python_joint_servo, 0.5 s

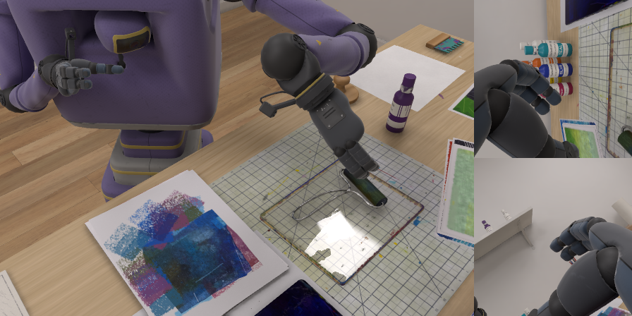R joints 15 14 -46 136 -22 -26 108, 399 35 228, 24 97 11, 90 -26 35, 83, tips 17 -11 104, 26 92 107, 7 92 107. L joints 59 58 -39 112 19 -110 21, 526 481 160, -19 65 -74, -96 -28 0, 46, tips 17 -9 106, 26 -71 106, 7 -71 106. Torso joints 256. Camera 1055 307 621, -74 -3 -67, -4 100 0
right.servo_j([0.261, 0.236, -0.803, 2.381, -0.387, -0.452, 1.881])
right.gripper.move(0.083)
right.move_thumb(0.017, -0.011, 0.104)
right.move_index(0.026, 0.092, 0.107)
right.move_middle(0.007, 0.092, 0.107)
left.servo_j([1.038, 1.019, -0.675, 1.952, 0.324, -1.913, 0.373])
left.gripper.move(0.046)
left.move_thumb(0.017, -0.009, 0.106)
left.move_index(0.026, -0.071, 0.106)
left.move_middle(0.007, -0.071, 0.106)
torso.move(0.256)

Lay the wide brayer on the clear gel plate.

finish()
